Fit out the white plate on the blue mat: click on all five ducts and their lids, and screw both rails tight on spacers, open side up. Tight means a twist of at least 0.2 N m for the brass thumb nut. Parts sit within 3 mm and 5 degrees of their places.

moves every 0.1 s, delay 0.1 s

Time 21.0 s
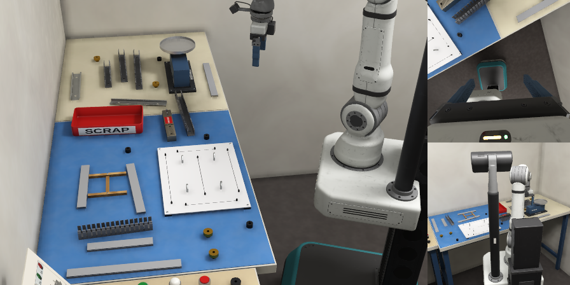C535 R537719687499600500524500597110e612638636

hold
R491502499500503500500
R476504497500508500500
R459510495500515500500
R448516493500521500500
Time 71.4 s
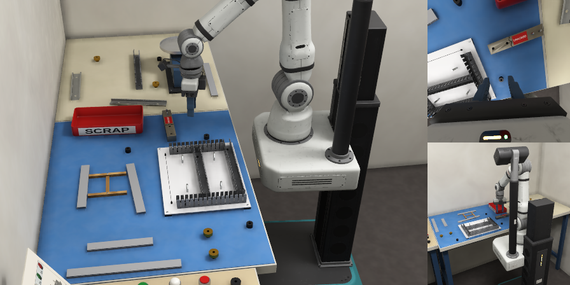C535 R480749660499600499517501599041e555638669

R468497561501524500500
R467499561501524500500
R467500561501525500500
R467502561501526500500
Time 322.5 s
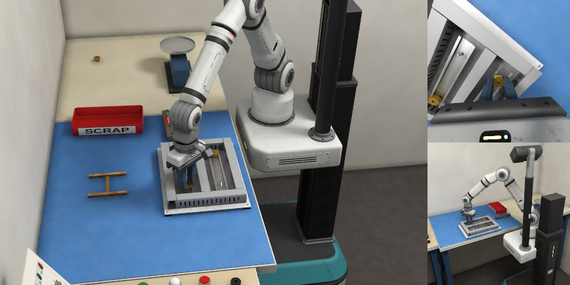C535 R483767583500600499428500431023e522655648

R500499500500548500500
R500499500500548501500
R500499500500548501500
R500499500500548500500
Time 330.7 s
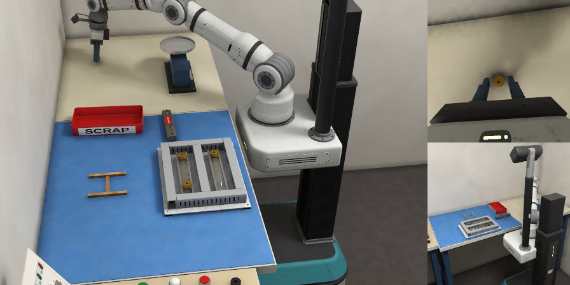C535 R384773789485599498489500599032e472701744

R500500500
hold
R500500500500500500469
hold
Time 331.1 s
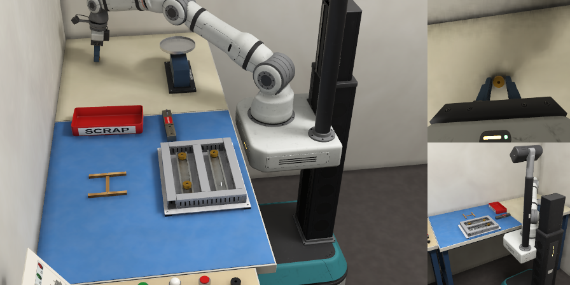C535 R384773789485599498489500599027e472701744

hold
hold
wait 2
R500482500
R501465498
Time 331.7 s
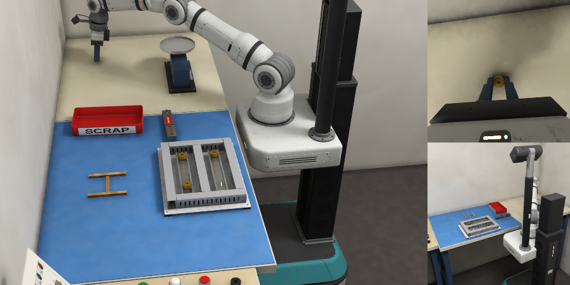C535 R384773789485599498489500599024e472701744

R506459491499498499500
R512465481499496498500
R521472464499493498500
R531477449500490498500
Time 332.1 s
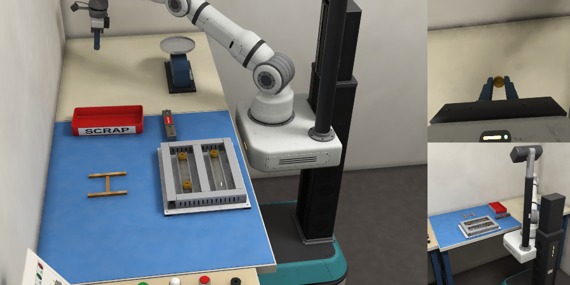C535 R387757784487599497485501599024e475692741

R536482442500488498500
R536487441500488498500
R536491440500487498500
R536491439500486499500
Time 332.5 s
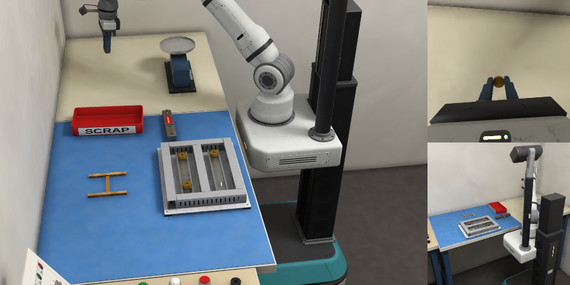C535 R402750759489599496468501595024e488667727

R536492440500485499500
R536494441500485499500
R536495440500484499500
R536495439500484499500
